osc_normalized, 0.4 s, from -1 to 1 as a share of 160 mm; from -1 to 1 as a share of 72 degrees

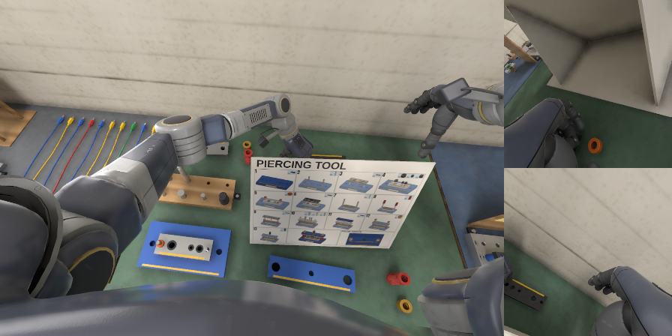R 432 -301 325, 0 0 -100, 100 0 0, 96, tips 15 -12 123, 21 106 124, 4 106 125, -13 107 122, -28 104 102. L 485 -90 15, 0 0 -100, 50 87 0, 30, tips 15 -16 107, 16 -78 108, 7 -43 74, -10 -40 66, -22 -39 59. Base. Head 8 62. Camera 98 7 693, 46 7 -88, 14 -99 0

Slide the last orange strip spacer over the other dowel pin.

[0.000, 0.000, 0.000, 0.000, 0.000, 0.000, -1.00, 0.000, 0.000, 0.000, 0.000, 0.000, 0.000, 0.000, 0.000, 0.000, 0.000, 0.000, 0.000, 0.000, 0.000, 0.000, -0.003, 0.001, -0.119, 0.001, 0.001, -0.007, 0.58, 0.004, -0.043, -0.004, 0.006, 0.050, -0.004, 0.000, 0.000, 0.000, 0.000, 0.000, 0.000, 0.000, 0.000, 0.000, 0.000, 0.000, 0.000, 0.000, 0.000]
